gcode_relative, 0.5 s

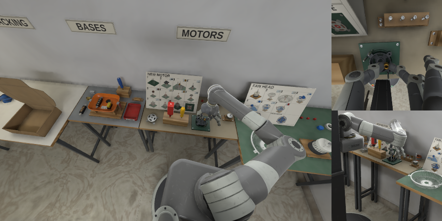R 555 14 76, 0 -3 -100, 4 -100 3, 10, tips 0 -19 176, 30 104 172, 0 15 178, -30 100 174. Base. Camera 9 175 909, 54 14 -83, 26 -97 0

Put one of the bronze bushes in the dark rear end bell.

G91 G1 X-4.6 Y14.0 Z-0.5 A-0.1 B0.0 C0.9 S0.0
